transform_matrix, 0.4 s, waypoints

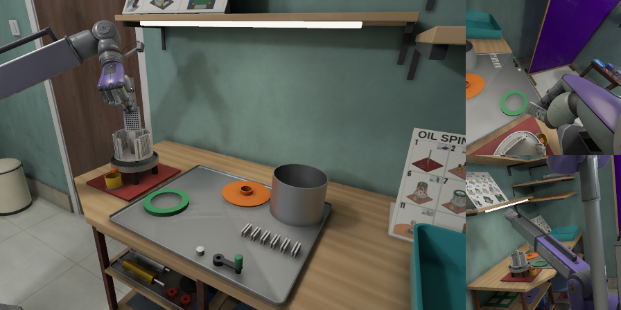R 609 -435 279, 22 -17 -96, -77 -64 -6, 0, tips 14 39 122, 21 52 120, 4 53 121, -9 31 78, -18 32 70. Base. Camera 122 -1148 484, 75 53 -39, 58 -81 3
matrix: 0.605 -0.766 0.218 0.609 -0.750 -0.640 -0.169 -0.435 0.269 -0.061 -0.961 0.279; gripper: 0.000; thumb: 0.014 0.039 0.122; index: 0.021 0.052 0.120; middle: 0.004 0.053 0.121; ring: -0.009 0.031 0.078; little: -0.018 0.032 0.070
base: 0.000 0.000 0.000

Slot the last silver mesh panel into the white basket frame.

matrix: 0.605 -0.766 0.218 0.610 -0.750 -0.640 -0.168 -0.434 0.269 -0.062 -0.961 0.279; thumb: 0.016 0.048 0.119; index: 0.020 0.046 0.118; middle: 0.005 0.051 0.120; ring: -0.009 0.031 0.079; little: -0.018 0.032 0.071
base: 0.008 0.053 0.002
